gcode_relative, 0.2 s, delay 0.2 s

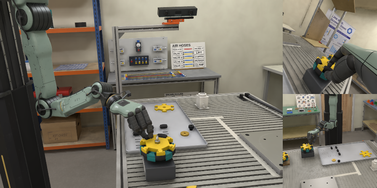R 583 -225 120, 48 -23 -85, 59 -63 50, 6, tips 19 38 148, 21 73 150, 8 54 76, -14 51 67. Base. Camera 687 -980 517, -15 94 -30, 99 14 -4

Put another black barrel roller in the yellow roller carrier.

G91 G1 X0.1 Y0.0 Z-0.4 A0.0 B0.0 C0.0 S8.2
M100 (thumb) 0.0 -1.1 0.0
M100 (index) 0.0 1.1 0.0
